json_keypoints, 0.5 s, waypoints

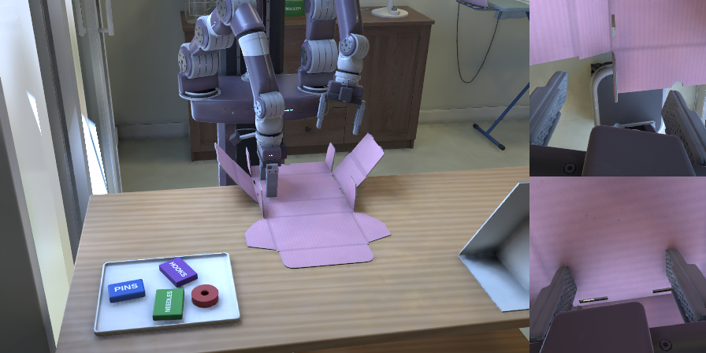R 443 -32 775, 0 0 -100, 100 1 0, 87. L 347 179 889, 20 -19 -96, -22 -96 15, 93. Base. Camera 1811 -259 1514, -88 14 -46, 15 99 1
{"right": {"points": [443.4, -31.8, 894.8, 389.6, -32.7, 774.9, 497.1, -31.2, 774.8]}, "left": {"points": [322.9, 201.7, 1004.3, 334.2, 124.4, 897.2, 359.0, 233.1, 880.7]}, "base": [0.0, 0.0, 0.000]}

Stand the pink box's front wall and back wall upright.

{"right": {"points": [443.0, -32.7, 886.8, 388.2, -34.2, 767.1, 496.3, -32.8, 766.4]}, "left": {"points": [300.7, 169.7, 994.0, 299.8, 112.4, 874.1, 358.9, 209.6, 881.4]}, "base": [0.1, 0.0, 0.000]}
